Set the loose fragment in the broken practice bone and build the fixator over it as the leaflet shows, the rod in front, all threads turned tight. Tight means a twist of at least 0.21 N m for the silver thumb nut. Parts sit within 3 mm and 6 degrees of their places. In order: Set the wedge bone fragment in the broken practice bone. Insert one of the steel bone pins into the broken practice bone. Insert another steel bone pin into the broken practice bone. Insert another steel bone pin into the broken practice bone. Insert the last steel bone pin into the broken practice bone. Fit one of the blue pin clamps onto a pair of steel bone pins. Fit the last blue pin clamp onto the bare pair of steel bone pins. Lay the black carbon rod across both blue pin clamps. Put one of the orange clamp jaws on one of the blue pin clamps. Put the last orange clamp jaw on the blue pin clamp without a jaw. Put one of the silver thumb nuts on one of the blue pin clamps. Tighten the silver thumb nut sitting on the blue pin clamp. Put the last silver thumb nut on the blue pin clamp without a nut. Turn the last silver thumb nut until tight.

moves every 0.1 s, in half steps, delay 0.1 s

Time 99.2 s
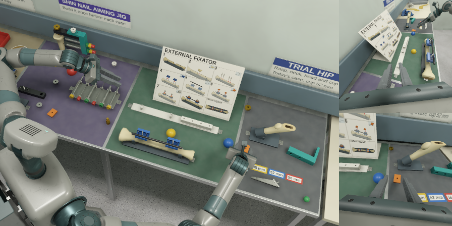C556 R613887466530565569591501459054e542859352 L459847527576564509512500401025e325823529

R514506509 L476498532500490500500
L490498512
L497498500500498500500
hold
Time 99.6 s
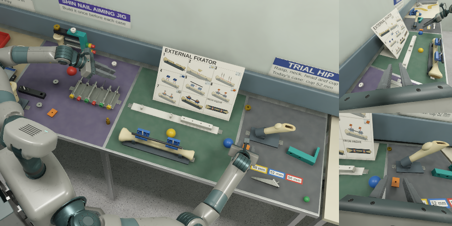C556 R616890470531565569591500459054e541858358 L453847536575564514519500402025e319820526

hold
hold
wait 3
R501498496 L502498494
hold
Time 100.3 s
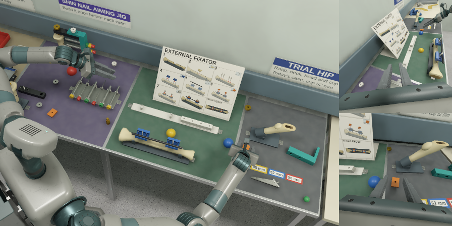C556 R616890470531565569591500459054e541858358 L453847536575564515519500402025e318820526

R501496496
hold
hold
hold
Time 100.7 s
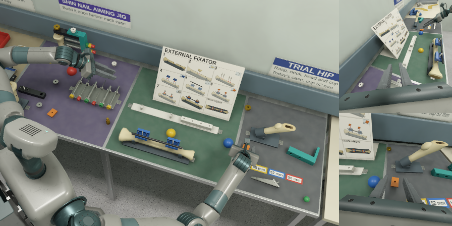C556 R617889469531565569591500459054e541857358 L453847535575564515519500402025e319820526

R500508500
R503518503
R505534507
R508542509500502500500
R506544508
